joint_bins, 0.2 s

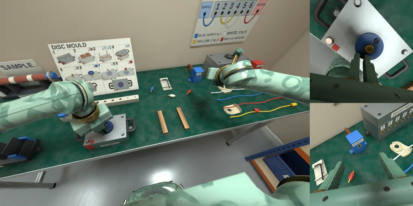R joints 77 75 -72 129 54 -93 -69, 553 -389 172, 76 -32 -56, -39 -92 -2, 77. L joints 85 42 -79 127 120 -119 -28, 400 150 87, 0 0 -100, 48 -87 0, 9. Torso joints 239. Base. Head -12 51. Camera 184 -16 487, 62 -13 -78, -21 -98 0

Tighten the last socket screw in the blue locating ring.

128 128 128 128 128 128 128 179 115 128 143 129 133 112 50 0 128 128 128 128 128 128
